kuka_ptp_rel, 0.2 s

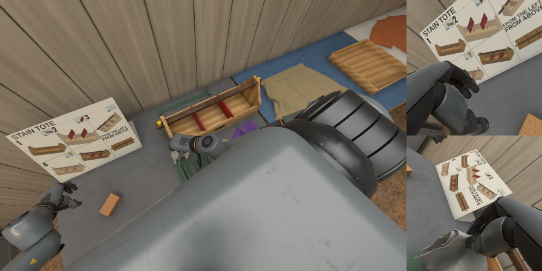R joints 5 58 -70 110 -49 -28 85, 383 -96 169, 32 8 -95, 74 60 30, 0, tips 18 42 123, 25 58 123, 6 51 126, -14 43 56. L joints 6 77 -60 111 -4 -34 92, 443 327 174, 0 -2 -100, -100 -6 0, 46, tips 17 -15 124, 26 -79 125, 6 -78 125, -13 -40 67. Torso joints 914. Base. Head -36 64. Camera 100 -36 847, 35 -26 -90, -58 -81 0

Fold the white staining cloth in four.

R: PTP_REL {A1 -6.87, A2 -0.86, A3 5.04, A4 -0.72, A5 -9.19, A6 -2.99, A7 9.12}
L: PTP_REL {A1 -0.03, A2 0.00, A3 0.01, A4 0.05, A5 -0.06, A6 -0.06, A7 0.03}
L: GRIP(46.3)
